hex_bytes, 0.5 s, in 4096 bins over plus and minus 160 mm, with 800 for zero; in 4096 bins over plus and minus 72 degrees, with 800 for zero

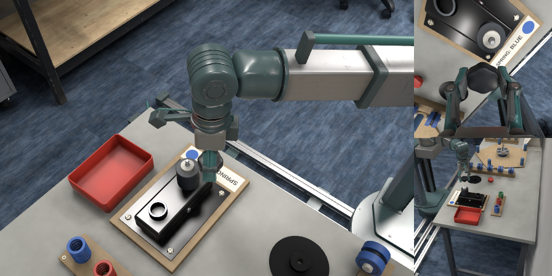R 7 627 439, 0 100 0, 7 0 100, 47. Camera 782, 0 78 62, 100 0 0

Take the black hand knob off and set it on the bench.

44A6D0C267FA803798A31
